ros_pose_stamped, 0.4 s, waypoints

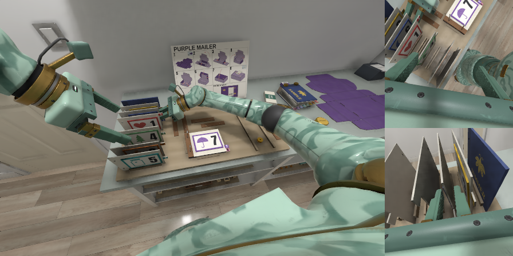R 587 -23 88, 20 89 -42, 98 -20 4, 21. L 416 68 266, 8 -46 -88, -99 -17 0, 110. Base. Head -21 51. Camera 154 -27 505, 58 -22 -78, -36 -93 0
right_pose: {position: {x: 0.5872, y: -0.0228, z: 0.0885}, orientation: {x: -0.646, y: -0.540, z: -0.428, w: 0.329}}
right_gripper: {position: 0.0210}
left_pose: {position: {x: 0.4158, y: 0.0681, z: 0.2665}, orientation: {x: 0.742, y: -0.625, z: 0.185, w: 0.154}}
left_gripper: {position: 0.1100}
base: {forward: 0.0000, left: 0.0000, turn_left: 0.000}
head: {pan: -0.366, tilt: 0.894}

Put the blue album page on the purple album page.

right_pose: {position: {x: 0.5876, y: -0.0228, z: 0.0889}, orientation: {x: -0.646, y: -0.540, z: -0.429, w: 0.329}}
right_gripper: {position: 0.0053}
left_pose: {position: {x: 0.4158, y: 0.0680, z: 0.2664}, orientation: {x: 0.743, y: -0.625, z: 0.185, w: 0.154}}
base: {forward: 0.0001, left: 0.0000, turn_left: 0.000}
